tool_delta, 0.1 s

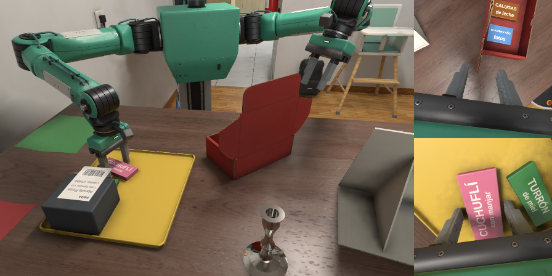R -275 485 618, 0 100 1, -48 0 -88, 64. L 289 278 711, -35 91 -21, -53 0 85, 44. Base. Camera 504, -1 54 84, 100 2 0

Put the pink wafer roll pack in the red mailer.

R500500500500500500480 L500500500 B500500500
